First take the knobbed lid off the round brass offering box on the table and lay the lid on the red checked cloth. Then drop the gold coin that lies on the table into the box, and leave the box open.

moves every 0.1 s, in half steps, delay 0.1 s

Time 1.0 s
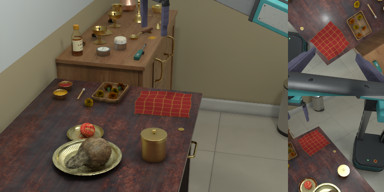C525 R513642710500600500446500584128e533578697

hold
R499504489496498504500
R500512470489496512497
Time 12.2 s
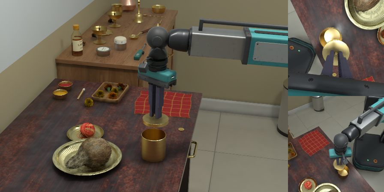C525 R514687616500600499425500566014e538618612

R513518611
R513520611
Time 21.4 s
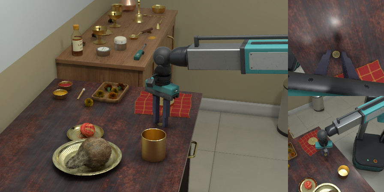C525 R520720659500600500425500566023e543646650

hold
R499500499
R499498499
R500490500
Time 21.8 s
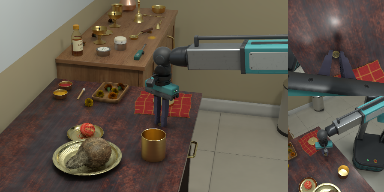C525 R520720659500600500425500566022e543646650

R500480500
R500468500
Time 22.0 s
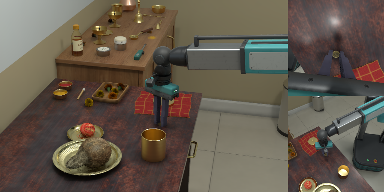C525 R520719659500600500425500566022e543645650

R500466500
R500480500
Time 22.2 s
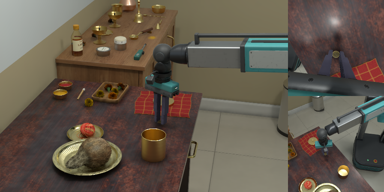C525 R520716659500600500425500566022e543643650

hold
R500500500
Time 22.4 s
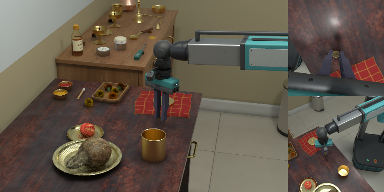C525 R520713659500600500425500566022e543640650

hold
R500498500
R498486496
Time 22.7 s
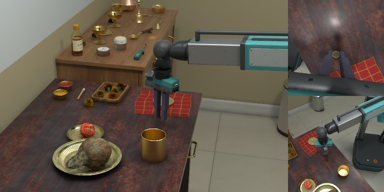C525 R520713659500600500425500566022e543640650

R498468490
R495450466
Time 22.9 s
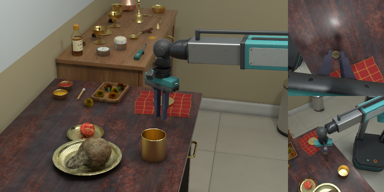C525 R520711658500600500425500566022e543640650

R491442441
R488446417
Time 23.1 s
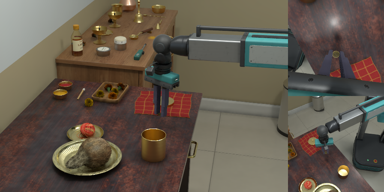C525 R519705654500600500425500566022e543635648

R486458402
R484466395
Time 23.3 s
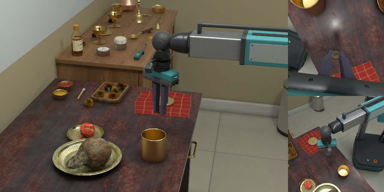C525 R518700645500600500425500566022e542630640

R484472392
R484474392
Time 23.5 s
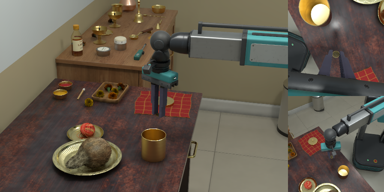C525 R516697634500600500425500566022e541627631

R484476392
R486480396
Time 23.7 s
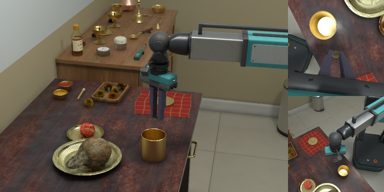C525 R515694622500600500425500566022e540625621

R486486402
R489494423
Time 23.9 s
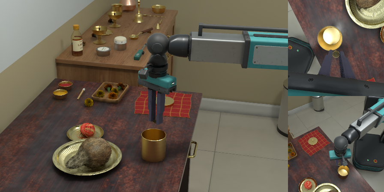C525 R513692612500600500425500566022e539623612

R493504448
R496506475
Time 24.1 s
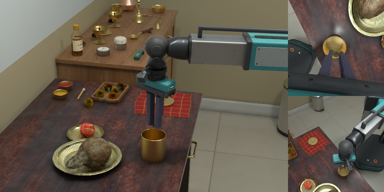C525 R512692604500600500425500566022e537622604

R498504490
hold
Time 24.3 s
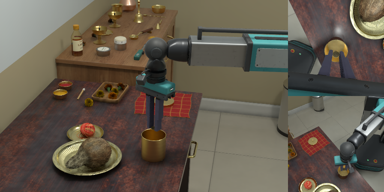C525 R512692602500600500425500566022e537623602

hold
R500514500
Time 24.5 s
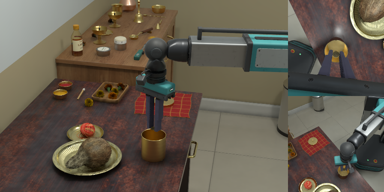C525 R512693602500600500425500566022e537623601

R500530500
R500544500
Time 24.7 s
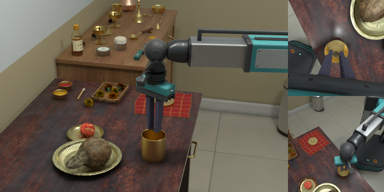C525 R512695602500600500425500566022e537624602

R499548501
R500542500
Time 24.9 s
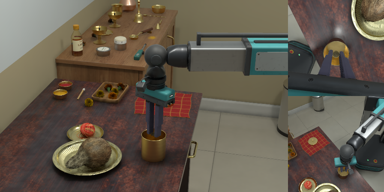C525 R512699602500600500425500566022e537628601

R500532500500500500510
R500518500500500500508
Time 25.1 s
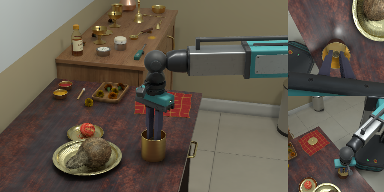C525 R512704602500600500425500566022e537632602

hold
hold
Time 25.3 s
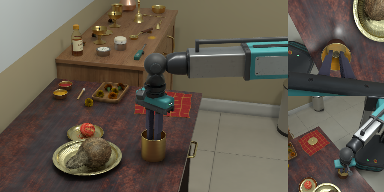C525 R512705602500600500425500566022e537634602

hold
hold
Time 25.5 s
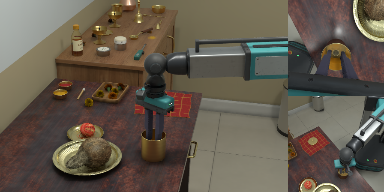C525 R512705602500600500425500566030e537634602

hold
hold
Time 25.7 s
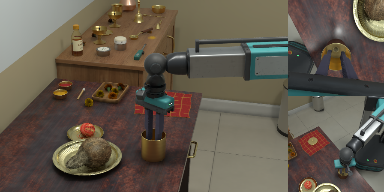C525 R512705602500600500425500566030e537634602

R500482500
R500462500
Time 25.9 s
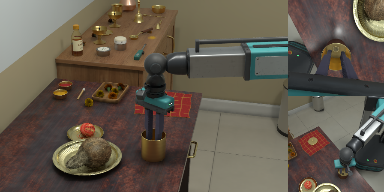C525 R512705602500600500425500566030e537634602

R500440500
R500426500500500500540
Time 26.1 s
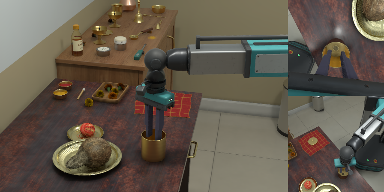C525 R512698602500600500425500566030e537628602

R500416500500500500540
R500412500500500500540
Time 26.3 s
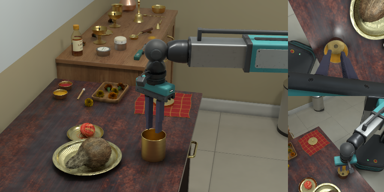C525 R512692602500600500425500566030e537624602

R500418500500500500540
R500428500500500500540
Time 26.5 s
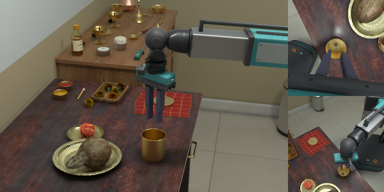C525 R512682602500600500425500566031e537616602

R500446500501500499540
R500464500501500499527
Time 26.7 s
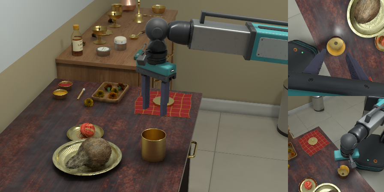C525 R512675602499600500425500566070e537609602

R500482500
hold
